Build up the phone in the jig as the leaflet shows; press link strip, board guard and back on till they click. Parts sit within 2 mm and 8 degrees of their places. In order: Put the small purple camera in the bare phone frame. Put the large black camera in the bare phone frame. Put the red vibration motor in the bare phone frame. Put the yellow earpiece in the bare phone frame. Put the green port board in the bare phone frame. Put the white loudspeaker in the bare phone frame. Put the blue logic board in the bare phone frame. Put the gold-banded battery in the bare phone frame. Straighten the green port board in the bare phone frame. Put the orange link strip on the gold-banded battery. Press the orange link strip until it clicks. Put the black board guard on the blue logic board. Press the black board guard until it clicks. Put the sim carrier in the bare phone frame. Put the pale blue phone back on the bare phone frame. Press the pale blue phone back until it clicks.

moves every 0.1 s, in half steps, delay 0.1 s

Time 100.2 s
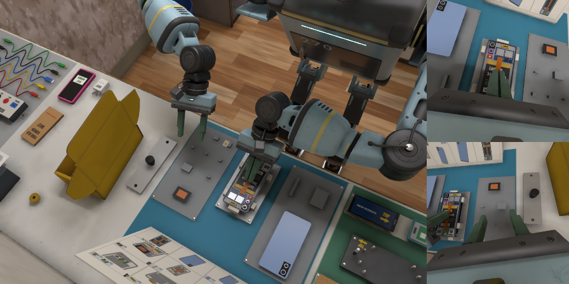C560 R463723379481577439404500530050e436664478 L501737352468578446413499550002e586693344

L500514500
L502518501
L502522501
L502528501
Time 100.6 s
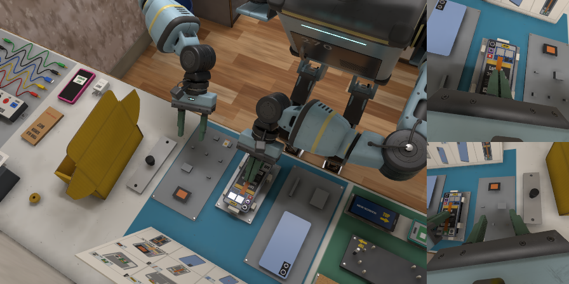C560 R463723379481577439404500530050e436664478 L501737352467577445413499550002e586694344

L502532501
hold
hold
R492506479500502500500 L500510500
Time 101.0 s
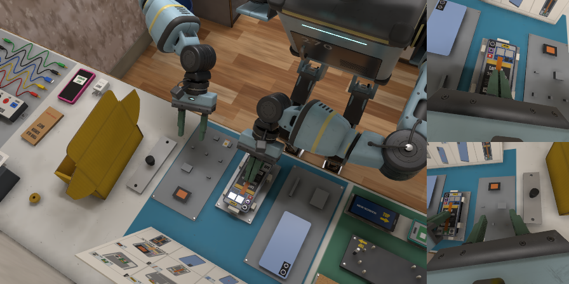C560 R464723380481577439404500530050e436664478 L501737352467576444413499550002e586695344

R485512456497506501504 L503490499
R480518434495510502500 L506476496503502497500
R478522419493514501500e511500419 L515464491501504498540
R475526410492518503500 L537468482500506500540e539476476
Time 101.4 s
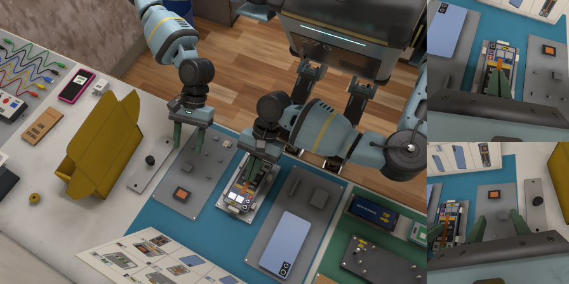C560 R460726369477575438406501535054e436665470 L502734351468578446414499551002e587693343

R473530406491520505500 L556472473500508500540
R476536414491518505500 L569478465500510500529
R480544434494516504500 L575482462500512500500
R487542461495512502500 L577482462499512502500
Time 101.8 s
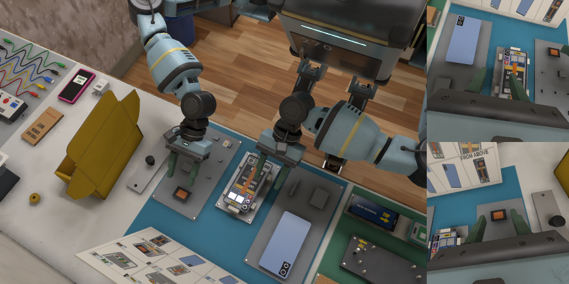C560 R455733350467571438412500547054e440668451 L515729345464578448418500557049e599689337

R494534484497508503500 L576482464497510501500
R497524497e503510488 L576484464498510499500e599482486
R500514500 L574484463500512500500
L566486466500510500500
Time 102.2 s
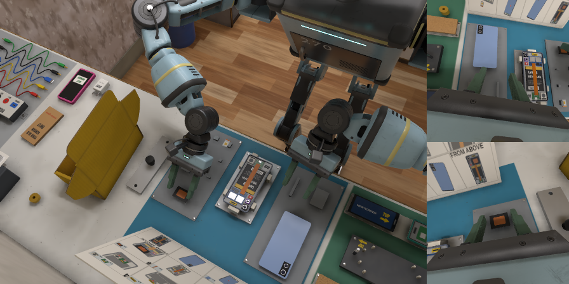C560 R453740346463569438414500552054e442673444 L532725337459577450423500564049e622686332

R500502500 L555488472500508500500
L540492481500506500500
L526494486
L514498493500502500500
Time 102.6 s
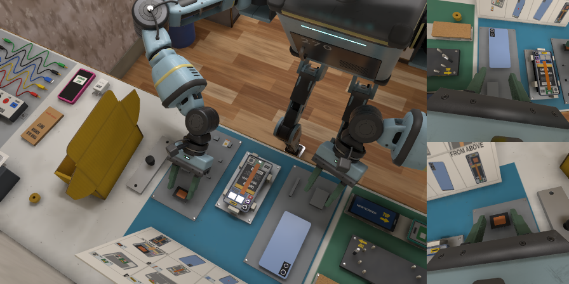C560 R454740346463569438414500552054e442673444 L543722331456576453427500568049e639685333

hold
hold
hold
R500502500504500500500
R499508497515502500500
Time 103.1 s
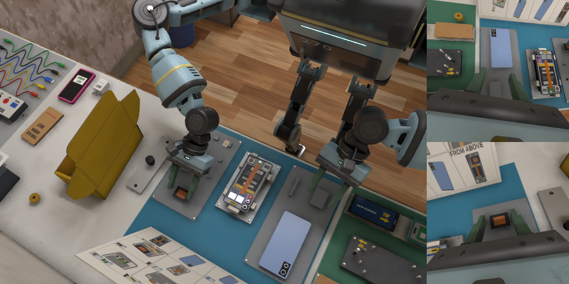C560 R453740346463569438414500552054e442673444 L544722331456576453427500569049e642685333

R497510497523502502500
R499510497517500501500 L500500500
R500510500
R500510500
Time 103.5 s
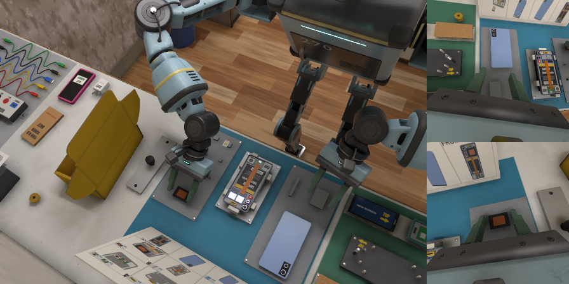C560 R453742345462576447415493552054e445671439 L544722331456576453427500568049e642685333

R500508500
hold
hold
hold
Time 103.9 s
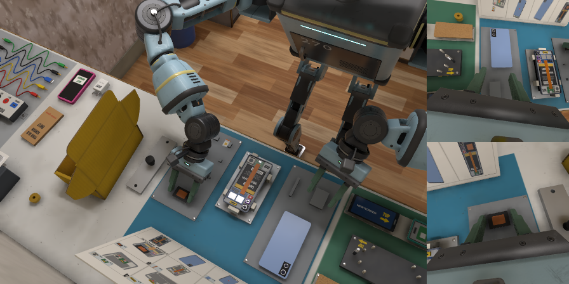C560 R453744345462576448415493552054e445672439 L544722331456576453427500568049e642685333

R500500500500500500497
hold
R500500500500500500497
hold
R500500500500500500497
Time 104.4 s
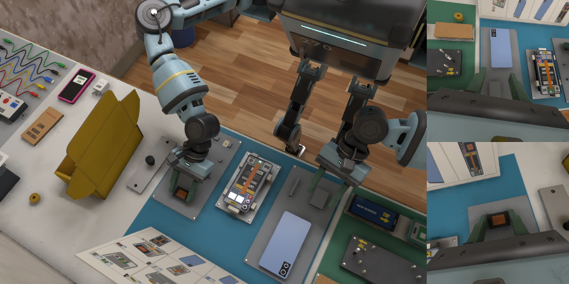C560 R453744345462576448415493552048e445672439 L544722331456576453427500568049e642685333

hold
R500500500500500500497
hold
R500500500500500500497
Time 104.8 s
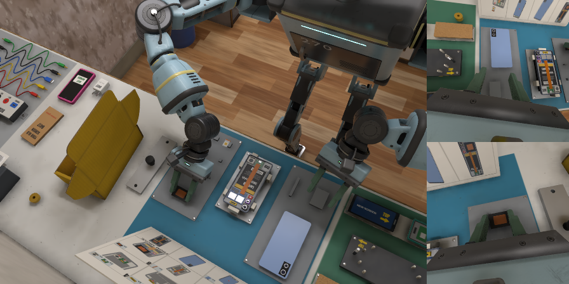C560 R453744345462576448415493552042e445672439 L544722331456576453427500568049e642685333

hold
R500500500500500500497
hold
R500500500500500500497
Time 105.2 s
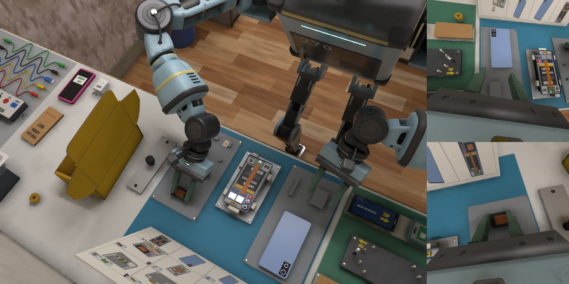C560 R453744345462576448415493552036e445672439 L544722331456576453427500568049e642685333

hold
R500500500500500500497
hold
R500500500500500500497
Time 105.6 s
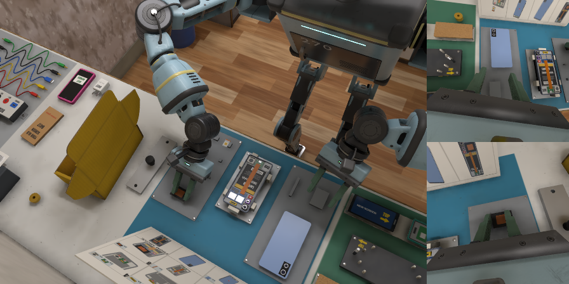C560 R453744345462576448415493552030e445672439 L544722331456576453427500568049e642685333

hold
R498502499500500500497
hold
R500502500500500500497
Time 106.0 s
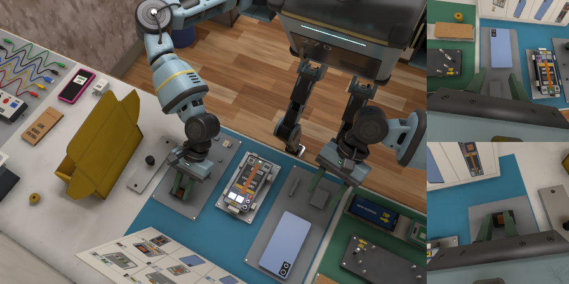C560 R453743345462576448415493552024e445672439 L544722331456576453427500568049e642685333

hold
R499502502501500498497
hold
R497502503500502500497
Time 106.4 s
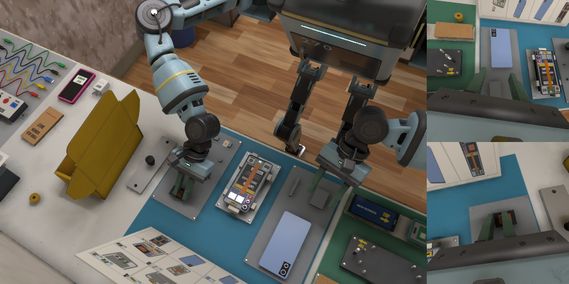C560 R454743345462576447414493551018e445672439 L544722331456576453427500568049e642685333

hold
R495502502502500501497
hold
R492502503501502503497
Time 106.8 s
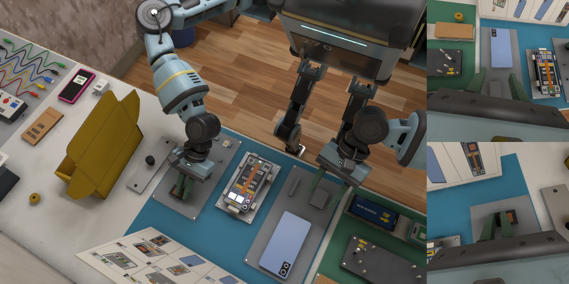C560 R454743345463576447414494551014e445672439 L544722331456576453427500568049e642685333

hold
R497502501500500500497
hold
R500502500500500500497
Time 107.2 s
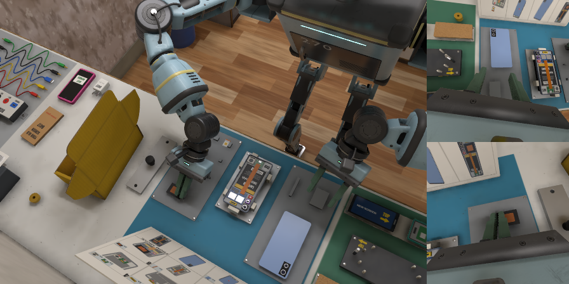C560 R453743345462576447415493552005e445672439 L544722331456576453427500568049e642685333

hold
hold
hold
R502492501
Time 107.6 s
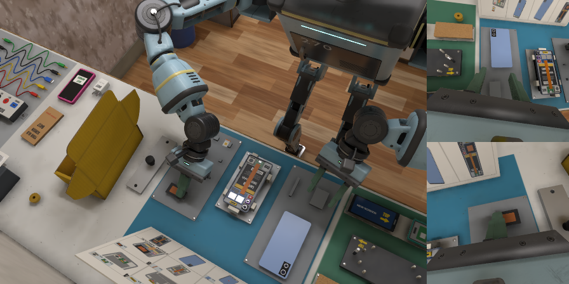C560 R453743345462576447415493552000e445672439 L544722331456576453427500568049e642685333

R503474499e502482501
R515456496499500497500e504468502
R537450495 L500500500
R562458493499498497500
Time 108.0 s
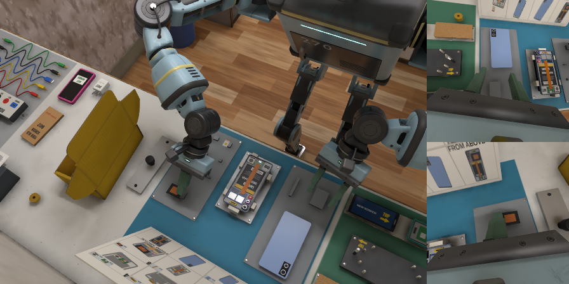C560 R456737345463576447415494552000e445668440 L544722331456576453427500568049e642685333

R584478490497498497500
R594492486497500497500e527492455
R599498486498500495500e537494449
R594500486e535498452
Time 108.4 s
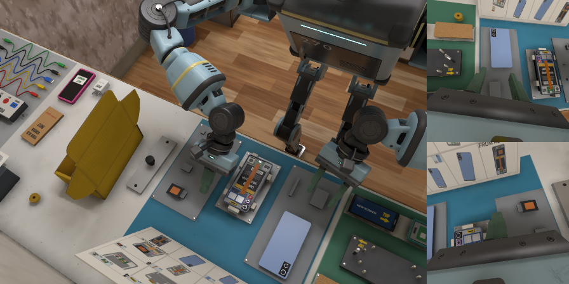C560 R474732343465576446414497551000e449665433 L544722331456576453427500568049e642685333

R584504490497500497500e533504458
R562510493e526504468
R540514494499498497500
R521518497
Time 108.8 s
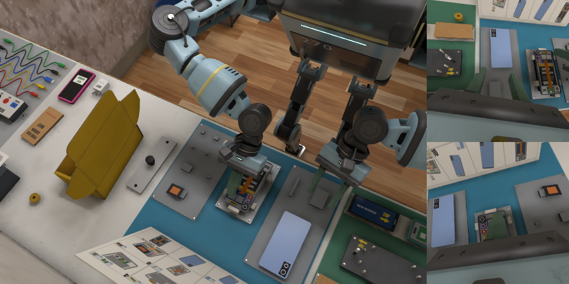C560 R490734341467576445414500551000e457665424 L544722331456576453427500568049e642685333

R510512498
R502508501
hold
hold
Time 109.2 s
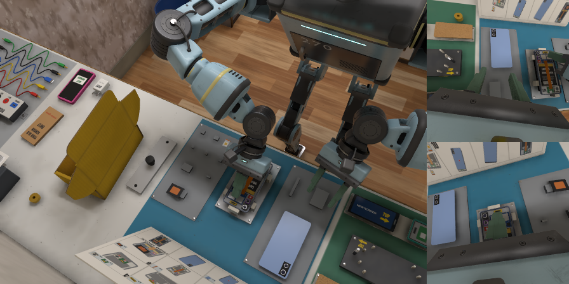C560 R492736341468577444414500551000e458667422 L544722331456576453427500568049e642685333

hold
R491490500501508498500
R479480502503516497540
R464482506506530496540
R453490511510542493540
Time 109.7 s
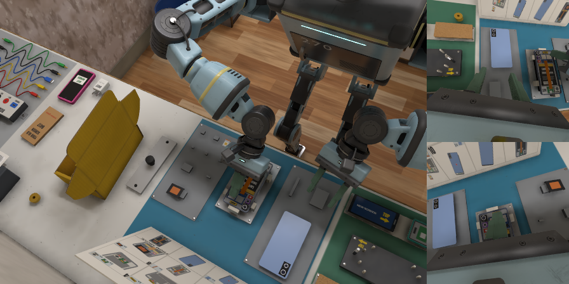C560 R490734341465578447417501555000e458666422 L544722331456576453427500568049e642685333

R444496512510550492540
R440500512509554491540e509500491
R441502515506556492530
R441500515504558491500
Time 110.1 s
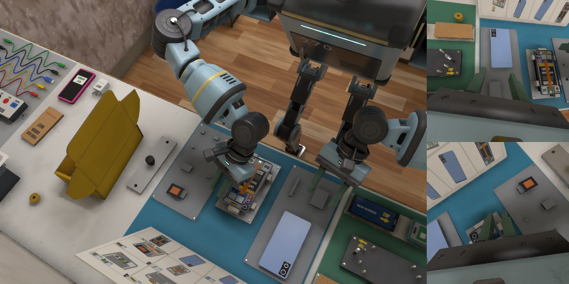C560 R478733343455583468442500582025e459666421 L544722331456576453427500568049e642685333

R441502515504558491500
R438500516503556493500
R438500516502556495500
R438502516500558496500
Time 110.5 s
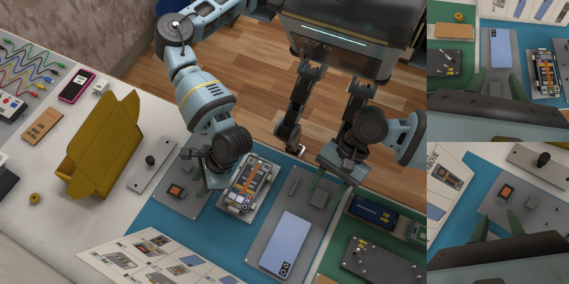C560 R465733346451587491482500598041e460669420 L544722331456576453427500568049e642685333

R441506515500558496500
R445512514500556496500
R455520512499550497500
R467526509500544500500
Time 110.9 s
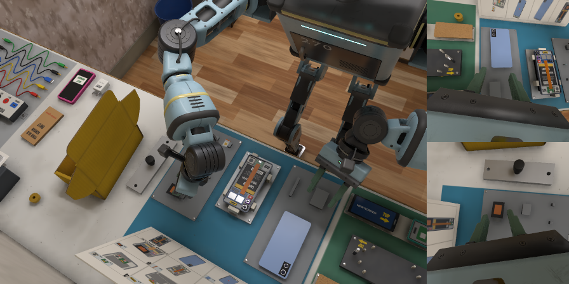C560 R452734350456589513526499597041e462673417 L544722331456576453427500568049e642685333

R482528505500532500500
R492526503500520500500
R497518501
R500510500499502502500
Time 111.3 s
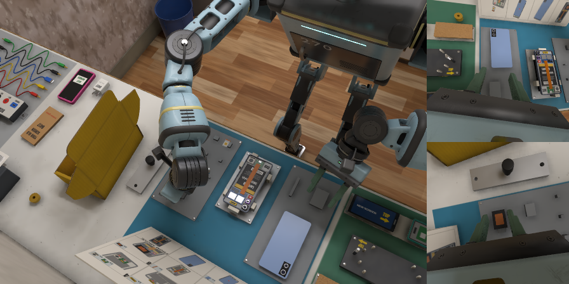C560 R447740351461589523550499587041e465678414 L544722331456576453427500568049e642685333

R500504500
R500502500
hold
hold
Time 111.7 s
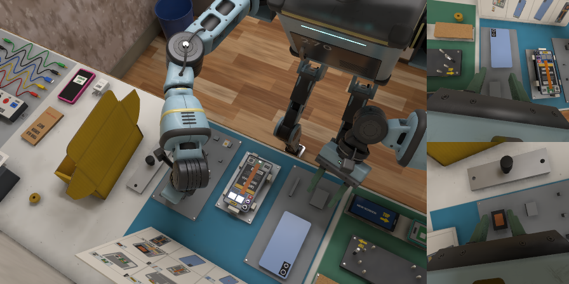C560 R447741351460589523551500586041e465679414 L544722331456576453427500568049e642685333

hold
R500504500
R501508498
R501512498
R500512500
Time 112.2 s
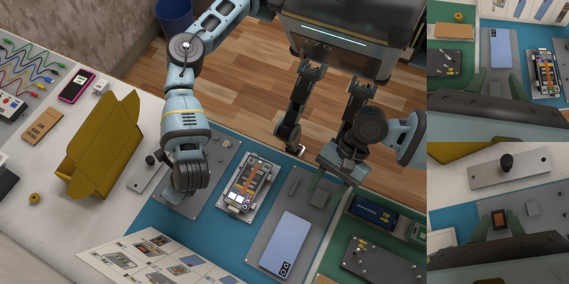C560 R447742351460589523551500586041e465679414 L544722331456576453427500568049e642685333

R500508500
R500506500
hold
hold
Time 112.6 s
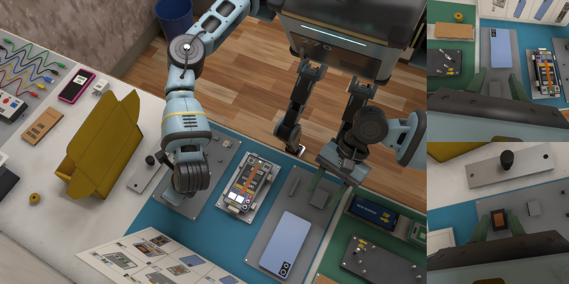C560 R447744351460589523551500586041e466680413 L544722331456576453427500568049e642685333

hold
hold
R500502500
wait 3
R500500500500500500497
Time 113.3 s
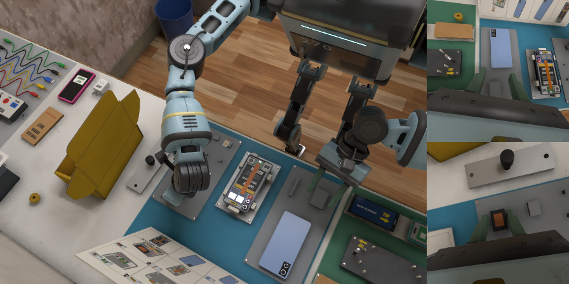C560 R447744351460589523551500586041e466681413 L544722331456576453427500568049e642685333

R500500500500500500496
hold
R500500500500500500497
hold
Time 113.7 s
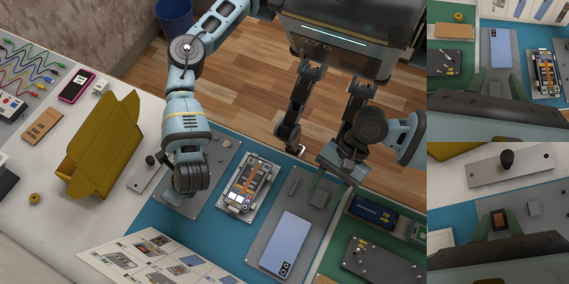C560 R447744351460589523551500586034e466681413 L544722331456576453427500568049e642685333

R500500500500500500497
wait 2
R500490500
R502474501501500503500
R512458499502500505500
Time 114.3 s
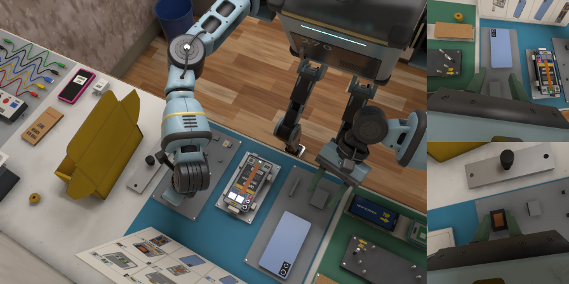C560 R447744351460589523551500586033e466680414 L544722331456576453427500568049e642685333

R531448494504500506500
R555454490506500507500
R575472486507500510500e545482470
R584490486507500510500e553490465
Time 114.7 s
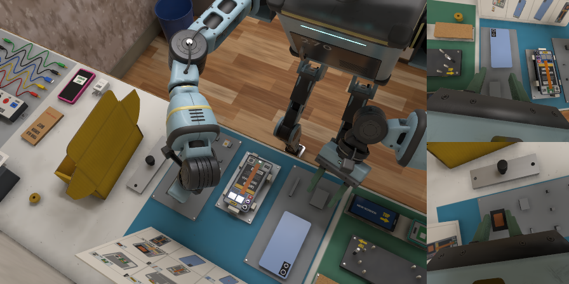C560 R454734350456586526550500586033e469675411 L544722331456576453427500568049e642685333

R588496485507502510500
R589500484505502509500
R589502484505500509500e570502466
R581502486505500509500e573496470
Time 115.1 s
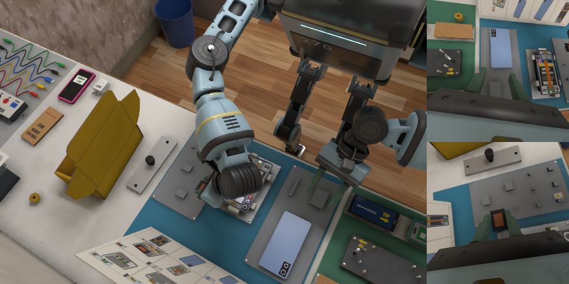C560 R473732346450582530551500586033e482675404 L544722331456576453427500568049e642685333

R574502488506500507500e571508475
R557508491504500506500
R536518494503500503500
R517518497
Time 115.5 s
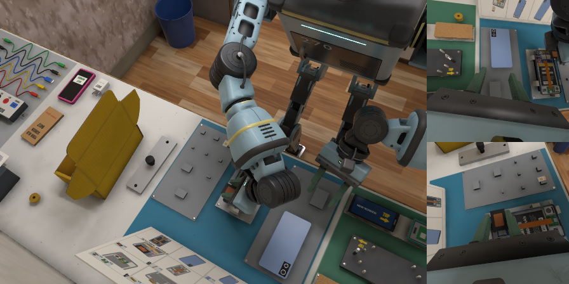C560 R489733344445577533551500586033e496676398 L544722331456576453427500568049e642685333

R505512498
R502508501
R500504500
hold
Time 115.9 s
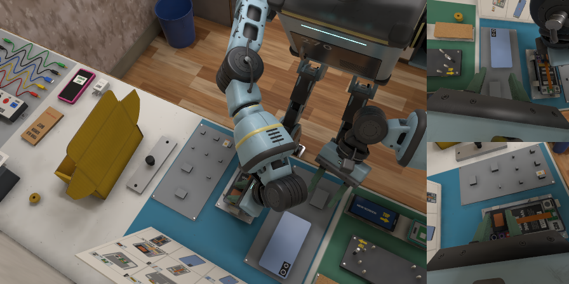C560 R491736344445577533551499586033e499678397 L544722331456576453427500568049e642685333

hold
hold
R500502500
R500506500501500503500
R500508500
